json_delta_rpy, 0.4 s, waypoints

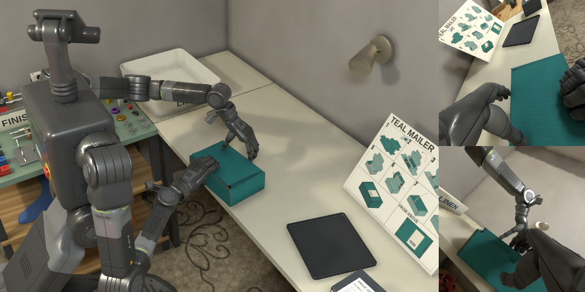R 399 -4 822, 72 29 -63, 58 25 78, 56, tips 15 12 124, 21 82 125, 4 82 126, -13 83 121, -27 84 109. L 537 21 833, -9 13 -99, -55 82 15, 92, tips 15 7 125, 20 -101 125, 4 -100 126, -12 -102 122, -28 -101 104. Base. Camera -191 -1135 1894, 39 69 -60, 86 -51 -2

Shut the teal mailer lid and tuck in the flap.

{"right": {"position": {"x": -1.9, "y": 0.0, "z": -18.7}, "rotation": {"roll": 0.0, "pitch": 0.1, "yaw": 0.0}, "thumb": {"thumb_x": 0.1, "thumb_y": 0.1, "thumb_z": 0.0}, "index": {"index_x": -0.1, "index_y": -1.0, "index_z": 0.0}, "middle": {"middle_x": 0.0, "middle_y": -0.3, "middle_z": 0.0}, "ring": {"ring_x": 0.2, "ring_y": 1.2, "ring_z": 0.0}, "little": {"little_x": 0.0, "little_y": 0.1, "little_z": 0.0}}, "left": {"position": {"x": -0.7, "y": 1.3, "z": -4.0}, "rotation": {"roll": -0.1, "pitch": -0.3, "yaw": -0.4}, "grip": 0.93, "thumb": {"thumb_x": -0.3, "thumb_y": -1.5, "thumb_z": -0.2}, "index": {"index_x": 1.4, "index_y": 1.6, "index_z": 0.6}, "middle": {"middle_x": 0.0, "middle_y": -0.2, "middle_z": 0.0}, "ring": {"ring_x": 0.1, "ring_y": 0.9, "ring_z": -0.2}, "little": {"little_x": 0.0, "little_y": 0.0, "little_z": 0.5}}, "base": {"forward": 0.0, "left": -0.1, "turn_left": 0.0}}
